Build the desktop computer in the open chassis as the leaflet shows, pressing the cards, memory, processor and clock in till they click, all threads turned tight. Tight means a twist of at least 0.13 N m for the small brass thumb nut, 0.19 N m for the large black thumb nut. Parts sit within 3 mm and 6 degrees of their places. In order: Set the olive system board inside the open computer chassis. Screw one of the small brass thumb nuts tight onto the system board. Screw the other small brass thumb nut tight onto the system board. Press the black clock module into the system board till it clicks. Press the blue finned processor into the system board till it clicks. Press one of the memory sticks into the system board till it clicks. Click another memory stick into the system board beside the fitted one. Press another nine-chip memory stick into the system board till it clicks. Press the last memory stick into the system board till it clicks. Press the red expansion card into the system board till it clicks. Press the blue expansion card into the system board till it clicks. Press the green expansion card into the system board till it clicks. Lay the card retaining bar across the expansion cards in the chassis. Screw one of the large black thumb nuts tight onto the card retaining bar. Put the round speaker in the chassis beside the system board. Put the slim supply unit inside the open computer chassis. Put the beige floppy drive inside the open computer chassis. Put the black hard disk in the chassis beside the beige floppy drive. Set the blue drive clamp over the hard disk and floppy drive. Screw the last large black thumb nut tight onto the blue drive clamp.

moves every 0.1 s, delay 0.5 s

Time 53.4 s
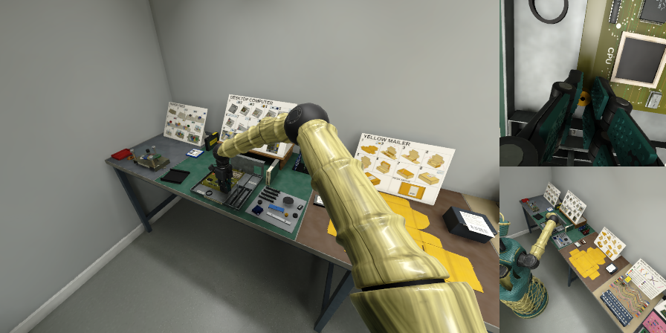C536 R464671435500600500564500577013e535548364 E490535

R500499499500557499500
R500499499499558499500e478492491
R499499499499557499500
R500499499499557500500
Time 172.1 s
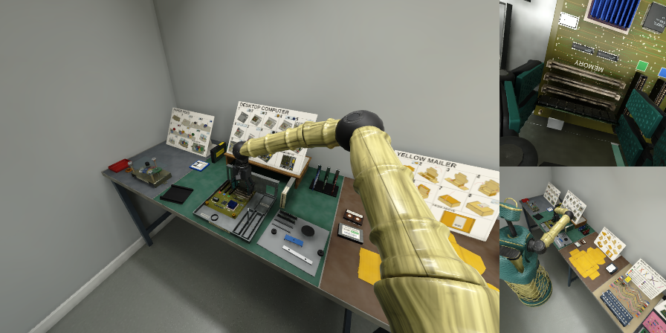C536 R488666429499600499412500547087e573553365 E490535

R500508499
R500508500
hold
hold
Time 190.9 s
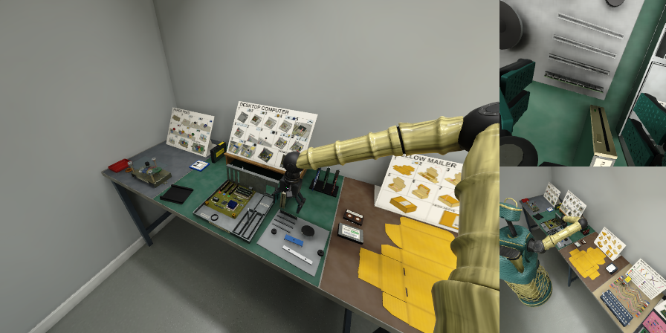C536 R541658395500600501415500552100e628539338 E490535

R501514500
R500512500
R500509501
hold
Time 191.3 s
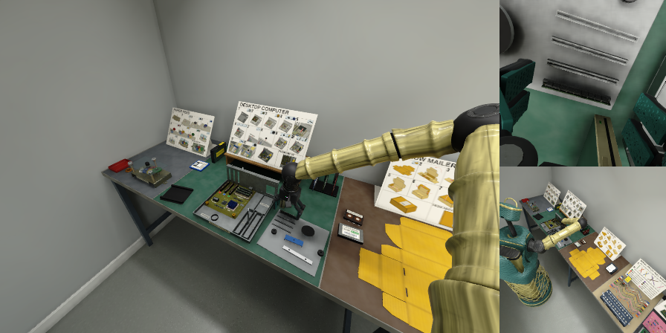C536 R542667393505600508415500552100e626541340 E490535

R500501500
R499500499500500500483
hold
R499499500
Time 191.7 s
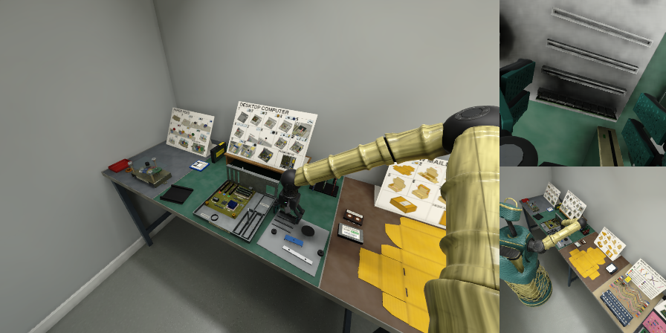C536 R542673393506599510415500552100e624543342 E490535

hold
hold
R500500500500500500495
hold
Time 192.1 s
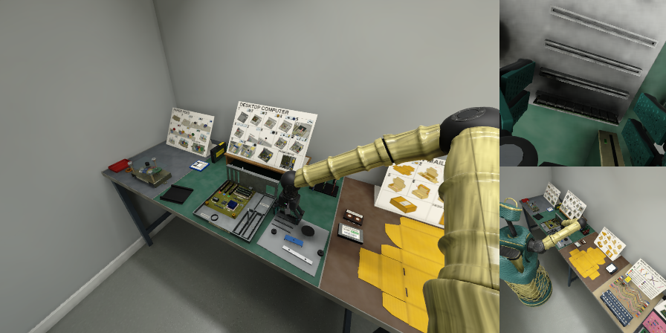C536 R543675393506599510415500552099e623544343 E490535

hold
R500494500e502500498
R499488500e506497495
R499478500
R500470499498500501500
R500459499496500502500e513486485
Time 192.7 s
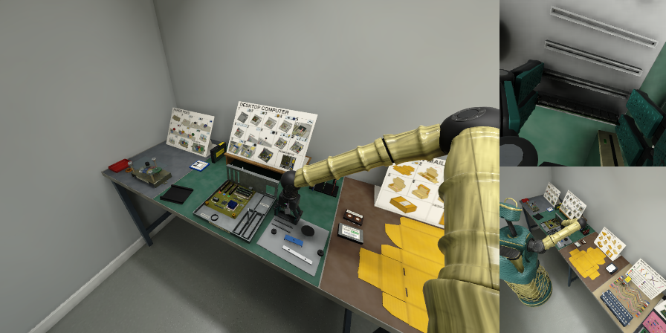C536 R543675393505599509415500552088e624544343 E490535

R498450500495500503500e514486483
R490445504495499503500e505482488
R478447510495499503490e492483498
R461461519496499501500e472485515
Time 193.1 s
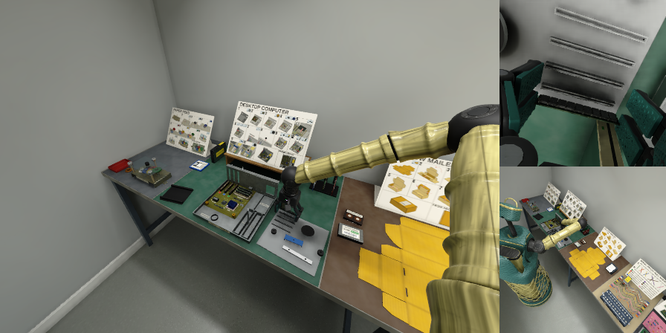C536 R542668393505599509415499552088e625542341 E490535

R448479526498498500500e455490528
R441492530500498500500e446495533
R440498530501498500500e445501532
R441500530501498501500
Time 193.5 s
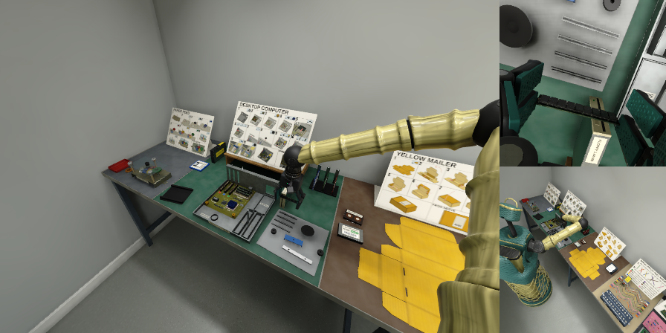C536 R539646394501600503414499552088e629535335 E490535

R441502530
R442509530501499501500e443513526
R445519528501498500500e446520524
R459535520e457526520
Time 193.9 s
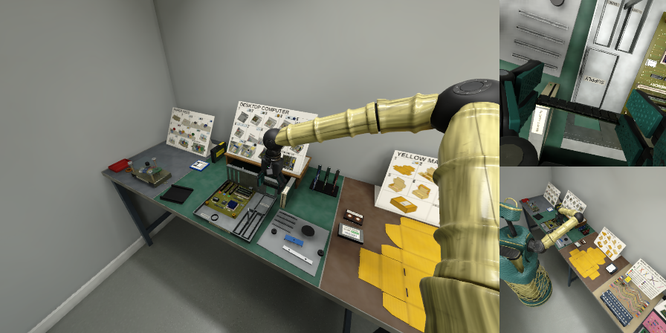C536 R518637405501600500413501550087e613530344 E490535

R476548513501499501500e471530516
R490549506e485528511
R498540502e493522507
R501528500e497514504
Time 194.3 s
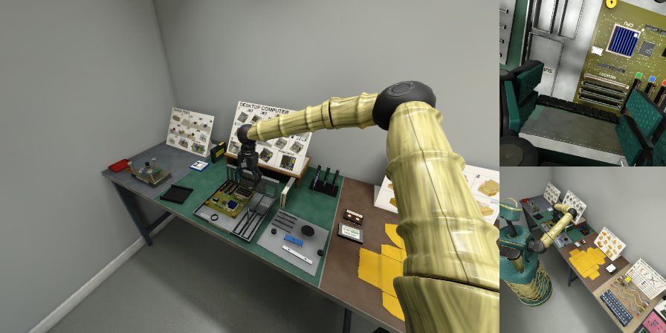C536 R493640418500600499412501548087e588533356 E490535

R500517499e497509503
R500507499e499503501
R501502499e501501500
Re502501500
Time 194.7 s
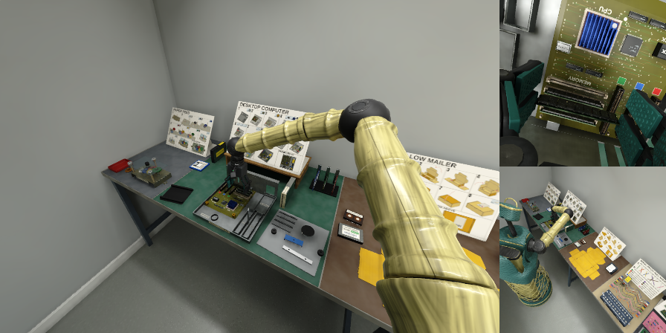C536 R483658422500600500411500546087e573545363 E490535

hold
R500501500
R501503500500501500500
R502505500499501500500
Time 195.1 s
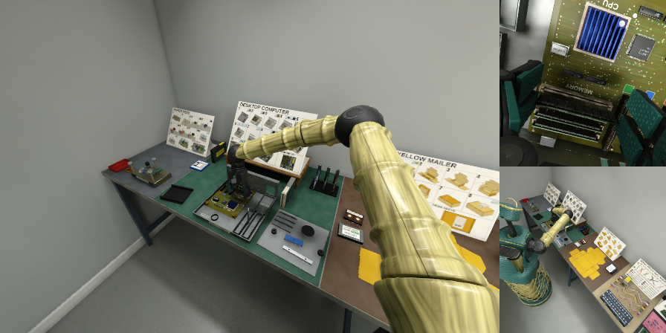C536 R483665422500600500411500546087e572550364 E490535

R501507500
R500509500
R500509500
R500508500
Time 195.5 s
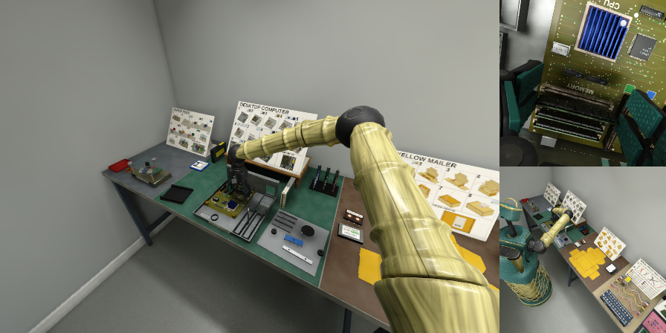C536 R483665423500600500411500547087e572550364 E490535

R500508499
R500510500
R501509500
R501505500
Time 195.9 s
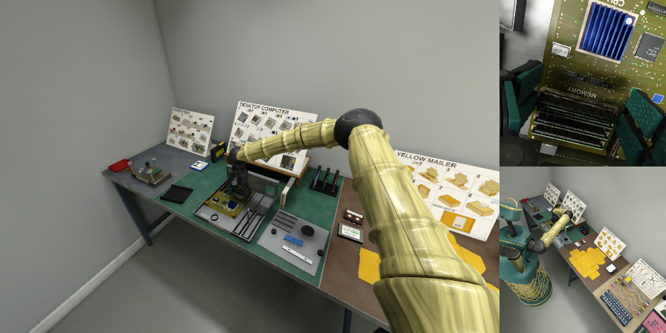C536 R484669423500600499412500547087e572552365 E490535

hold
hold
R500507500
R500510500
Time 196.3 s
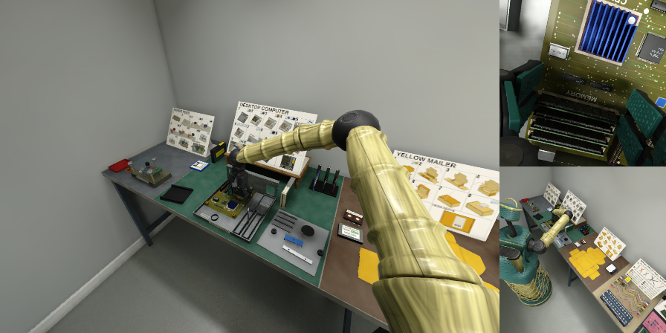C536 R484671423500600499412500547087e571553365 E490535

R500513500
R501515500
R501517500
R501520500
R500520500
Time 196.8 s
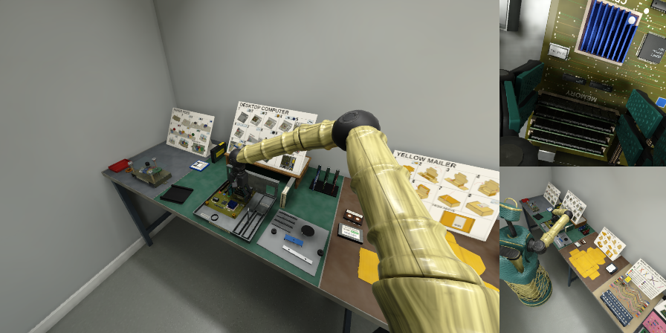C536 R484671423500600500412500547087e571553366 E490535

hold
hold
R500514500e503513502
R500509500
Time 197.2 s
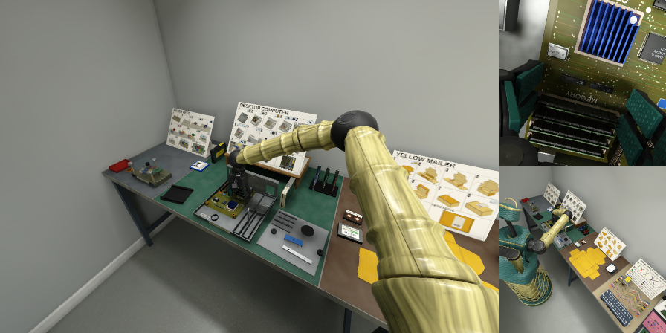C536 R484672424500600501412500547087e570553366 E490535

R500503500
R500498500
R500497500
hold
hold
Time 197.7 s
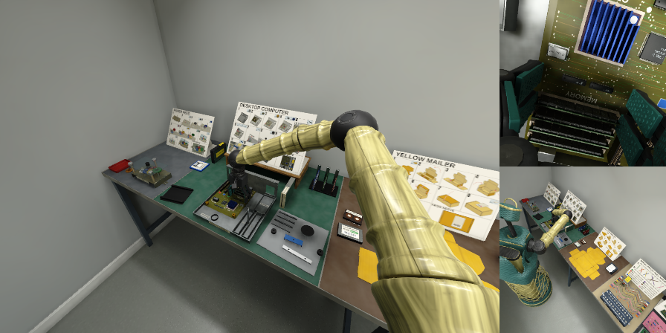C536 R484671423500600501412500547087e570553366 E490535

R500497500500500500510
R500497500500500500509
hold
hold
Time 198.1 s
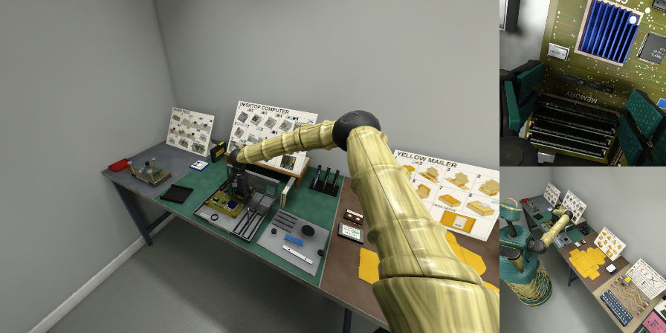C536 R484671422499600499412500547087e571553365 E490535

R500498499
R500493499
R500484500
R500475500
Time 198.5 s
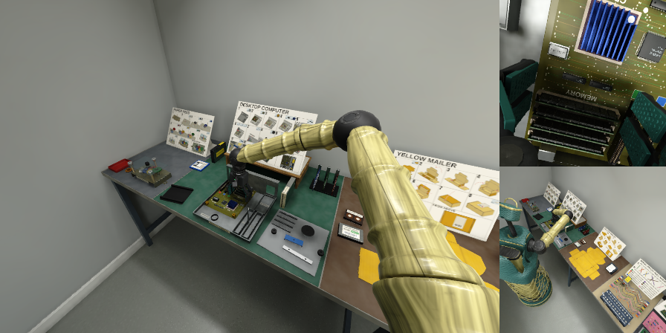C536 R484670423499600499412500547096e571553365 E490535

R500473500e505486496
R500480499e506492497
R500489500
hold
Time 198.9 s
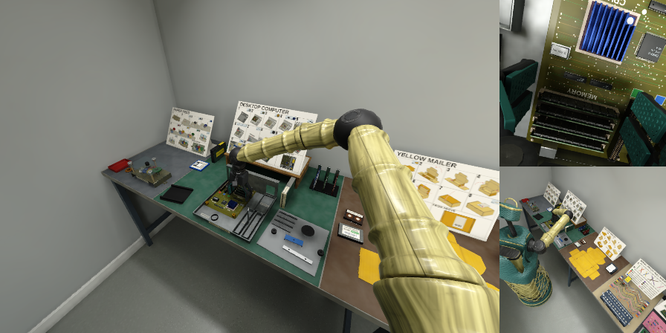C536 R484668422499600499412500547096e572552365 E490535

R499499500
hold
hold
R501497500500500500460
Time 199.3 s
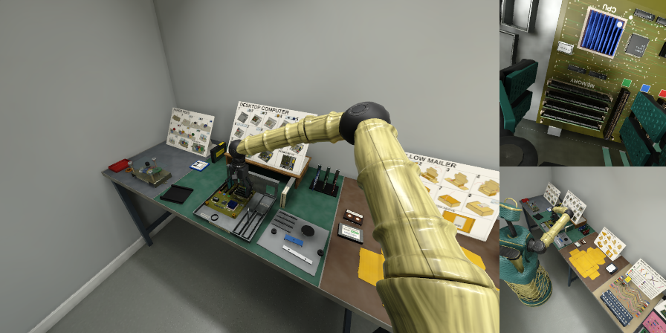C536 R484659423499600499412500547096e574547363 E490535

R501493500500500500460
R502486500501501499460
R504479500
R509471500500504500500
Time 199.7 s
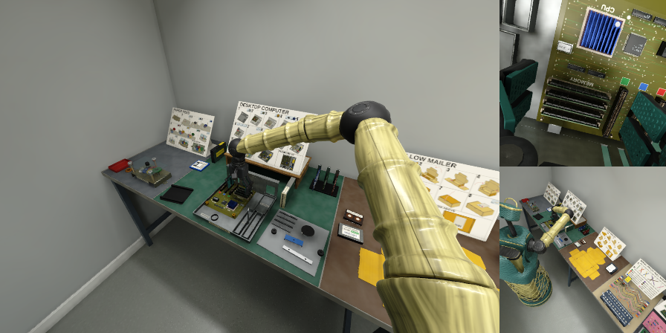C536 R484658423499600499412500547096e574547363 E490535

R516468501500509500500e517483491
R528471503500518500500e522482489
R539477504500526499500e528482486
R547485504500532499500e530485486
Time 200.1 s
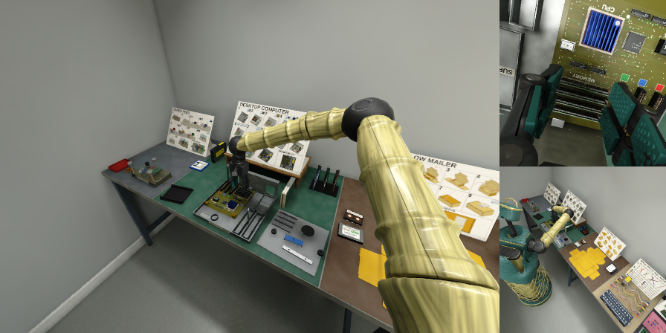C536 R485654423500600500412500548055e574544362 E490535

R550495505500536500500e529488486
R551499506500537500500e528490486
R552500505500537500500e528492486
R552500505500538500500e527493486
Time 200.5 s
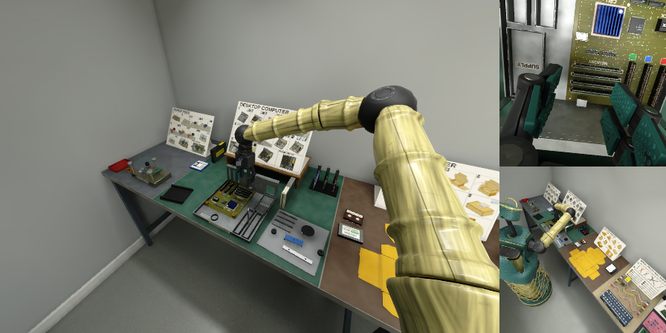C536 R494641424500600500424500565055e581536359 E490535

R552499505499538500500e525494486
R552499505499538499500e523494486
R551499505500537499500e522494486
R551499505500537499500e521494486
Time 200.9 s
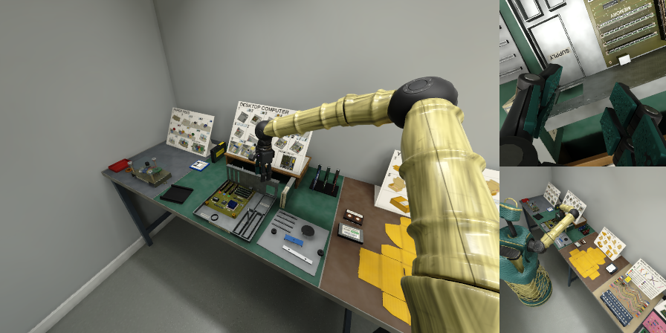C536 R516639426500600500468500595055e594531353 E490535

R552499505500538500500e520495486
R551500505500538500500e518496487
R551500505500537499500e516497488
R551499505500537499500e515497488
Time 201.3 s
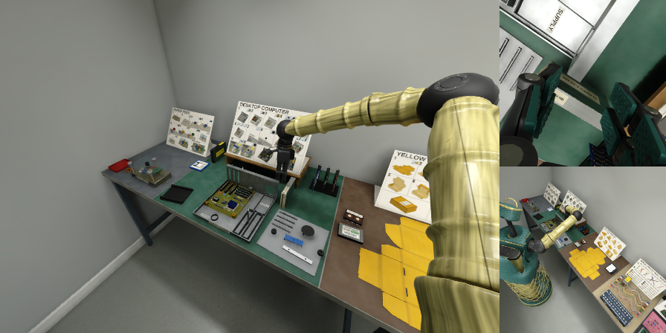C536 R539639429500600500525500597055e606528346 E490535

R551500505500537500500e514498489
R551502505500538500500e513499491
R551503505500537500500e511501493
R548504505499535499500e509502494
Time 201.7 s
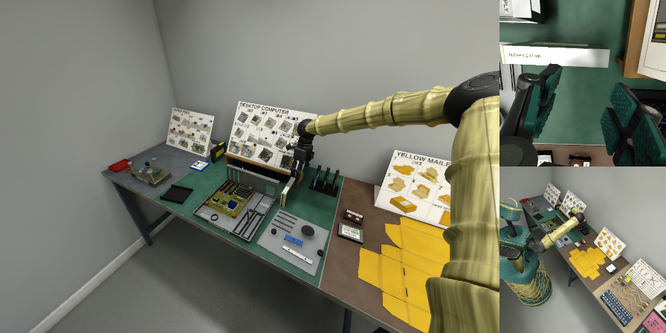C536 R562639432500600500574500568055e616526340 E490535

R544503504500532499500
R537502504500528499500
R531502503500523500500
R524501503500518500500
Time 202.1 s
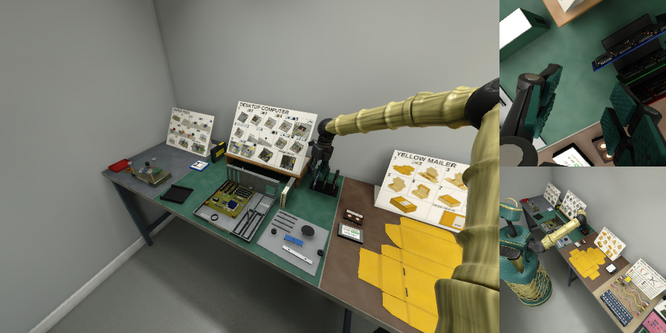C536 R585639435499600500599501517055e623526335 E490535

R520501502500514499500
R513500501500510499500e503502498
R507499500500506499500
hold
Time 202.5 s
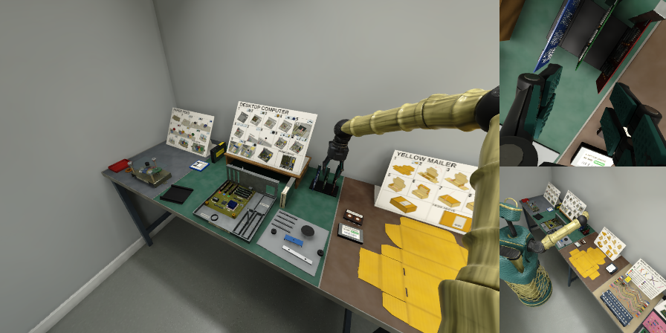C536 R603641437499600499596500471055e626526333 E490535

hold
R499500500500500500500
hold
R500500500500500500461
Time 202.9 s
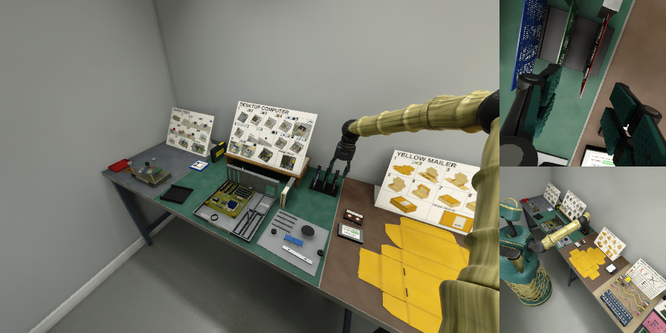C536 R611642438499600499588500453055e627527333 E490535

R501503502
R502508505
R506516510500500499500
R509522513500500498500
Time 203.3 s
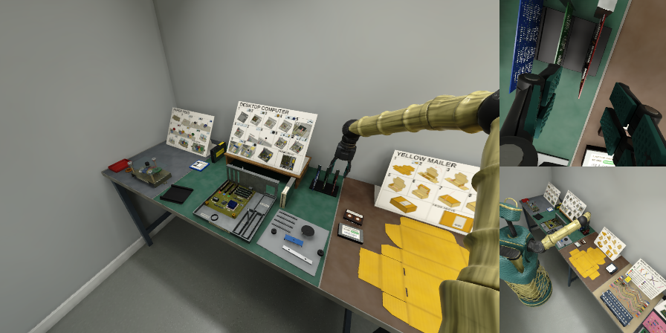C536 R611642438500600499588500452055e628527333 E490535

R508523512
R506520509500500499500
R503516504
R501514501
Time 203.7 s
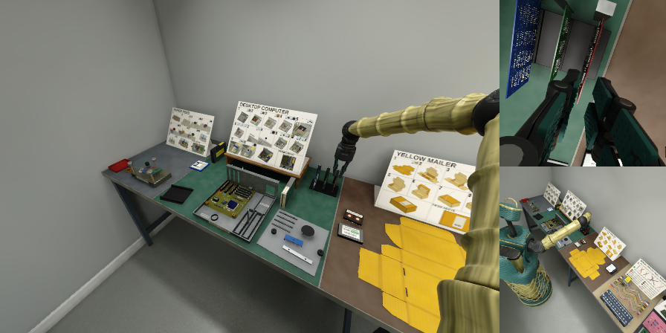C536 R613644440500600499588500452015e627529334 E490535

R500512500
R500510500
R499505499e502504500
Re502502500
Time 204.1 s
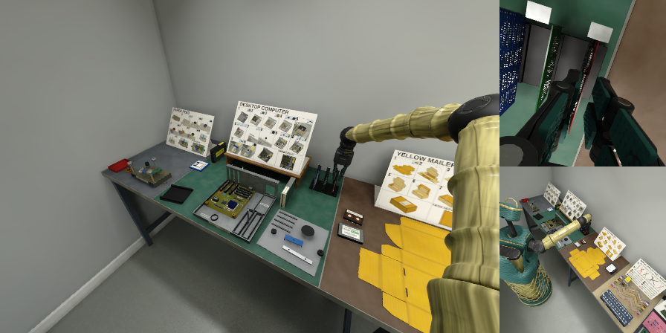C536 R616654444502600498588498452016e623536340 E490535

hold
R499499500500500499484
hold
hold
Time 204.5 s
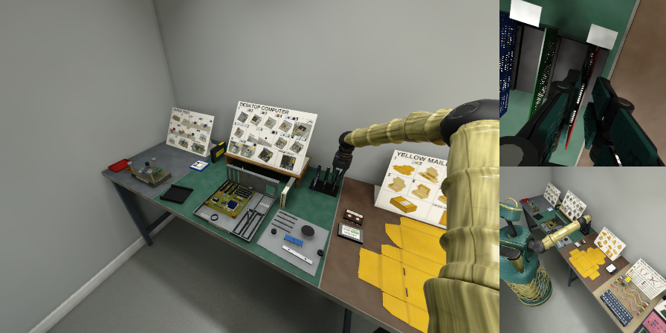C536 R616659445502600499588498452016e622539342 E490535

R500499499
hold
hold
hold
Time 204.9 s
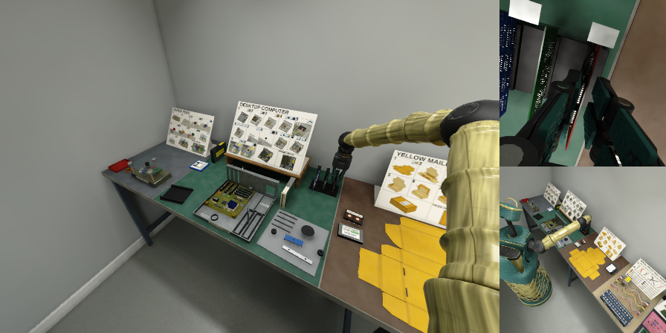C536 R616659445503600499588497452011e623540342 E490535

hold
R499494499
R499487499
R499478500
R499471500
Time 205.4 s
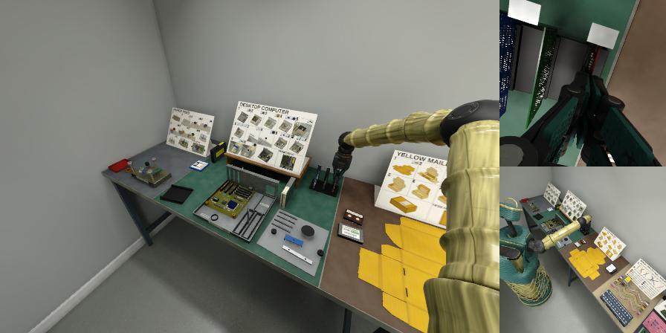C536 R616659444503600499588497452001e623540342 E490535

R499462499500500501500e507485488
R499454499501500501500
R496445499501500502500
R490438499e501474485
R480437500
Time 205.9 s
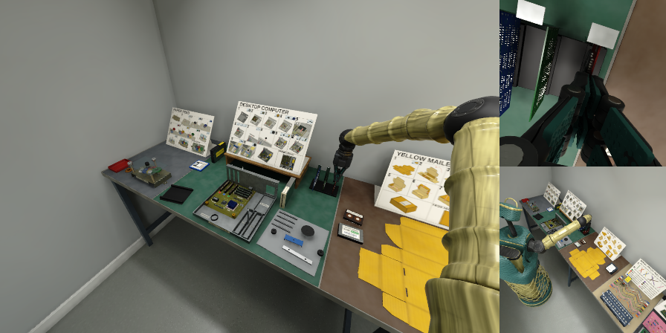C536 R616655444503600499588497452001e623537340 E490535

R472439500500500500500
R466441500e485471492
R463442499e485474493
R461445499
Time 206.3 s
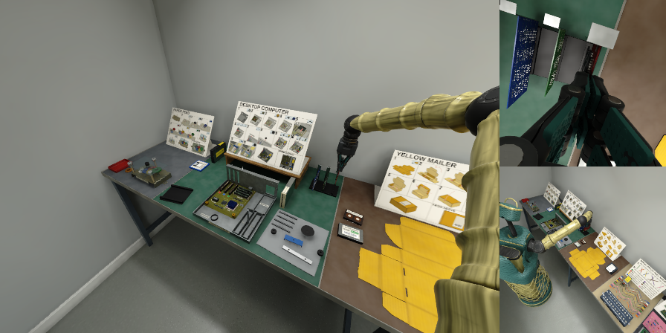C536 R615636444501600500588500452001e625528335 E490535

R457450500500499500500
R448465500
R439483500e472487507
R434498500e471493512
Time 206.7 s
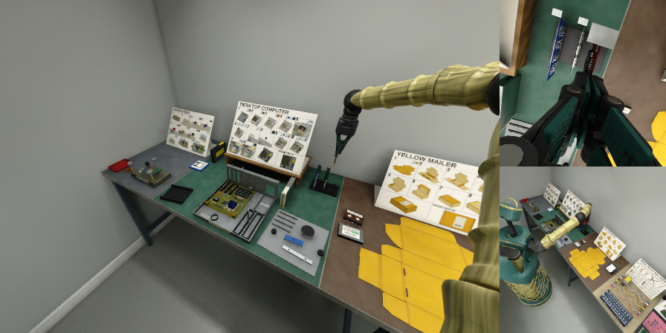C536 R605609444500600501588500452001e622515330 E490535

R434508501e469495514
R434512501500500501500e467496515
R434514499e466499515
R434514499e465500515
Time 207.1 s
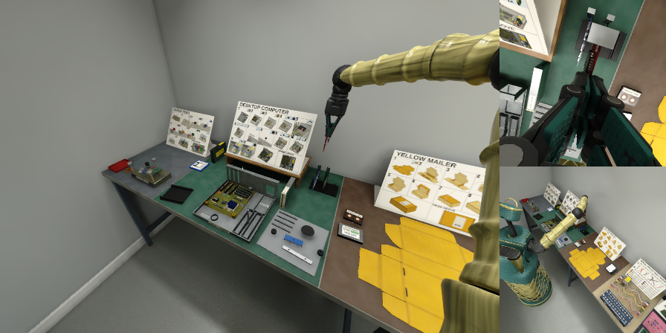C536 R586589444500600501588500452001e611505329 E490535

R434513500e463502515
R435513500e461503515
R435514500e460505515
R435514500e459507515
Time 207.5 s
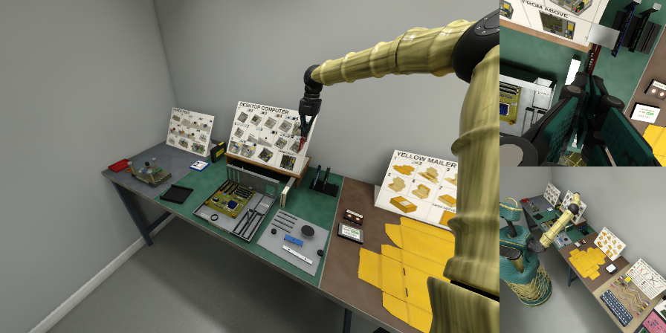C536 R558591444501600500588500452001e597502334 E490535

R434514500e457509514
R435514500e456510513
R435514499e455512512
R435514500e454515511
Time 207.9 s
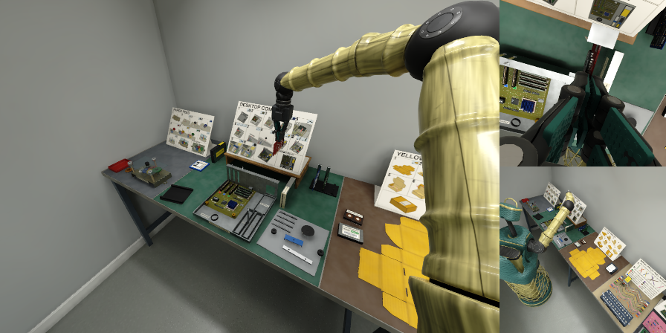C536 R529597443500600500588500452001e580503341 E490535

R436514500e454518511
R439515500500499500500
R445517499
R460523499
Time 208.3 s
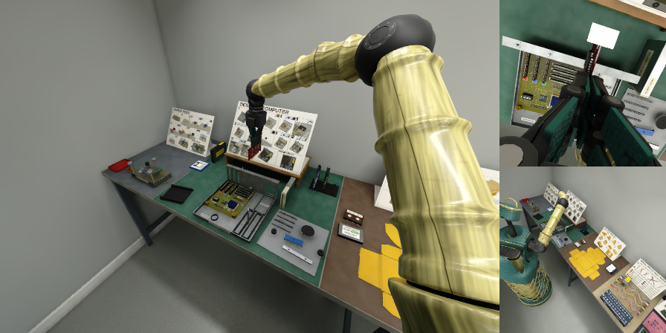C536 R500603443500600500588500452001e561507347 E490535

R476530500
R490535501e493520509
R496538500
R499539500500500501500
